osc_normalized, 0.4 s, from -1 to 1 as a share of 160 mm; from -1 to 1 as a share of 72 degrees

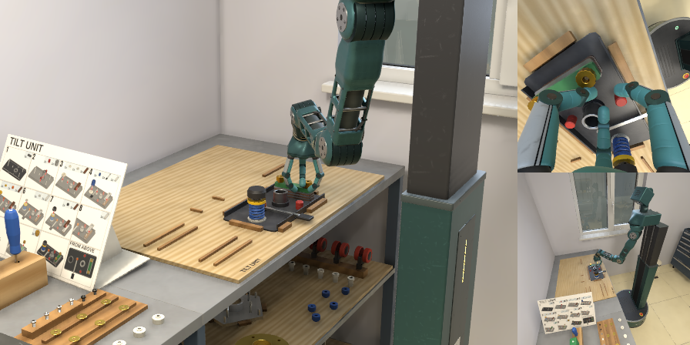R 393 -321 850, 0 0 -100, -49 87 0, 31, tips 0 -20 150, 22 13 152, -22 13 152. Base. Camera -610 1580 1629, 49 -81 -33, -86 -52 0

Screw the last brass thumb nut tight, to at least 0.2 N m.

[0.001, -0.147, 0.001, 0.000, 0.000, 0.000, 0.50, 0.000, -0.026, 0.009, 0.000, 0.000, 0.000, 0.000, 0.000, 0.000, 0.000, 0.000, 0.000]
